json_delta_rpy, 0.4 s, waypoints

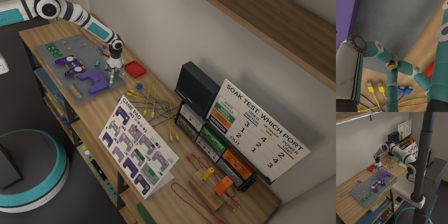R 707 -150 855, 0 0 -100, 85 -53 0, 15, tips 0 -15 133, 104 -33 137, 9 12 132, -9 13 133, -107 -35 134. Base. Camera 40 -1109 1983, 51 37 -78, 73 -66 17

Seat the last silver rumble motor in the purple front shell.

{"arm": {"position": {"x": -89.2, "y": 124.1, "z": 22.2}, "rotation": {"roll": -0.1, "pitch": -0.1, "yaw": -3.9}, "grip": 0.07, "thumb": {"thumb_x": 0.0, "thumb_y": 1.6, "thumb_z": -0.8}, "index": {"index_x": 3.8, "index_y": -1.7, "index_z": -3.0}, "middle": {"middle_x": -1.1, "middle_y": -1.2, "middle_z": -0.7}, "ring": {"ring_x": 0.8, "ring_y": -2.2, "ring_z": -1.1}, "little": {"little_x": -0.6, "little_y": 0.0, "little_z": -0.2}}}
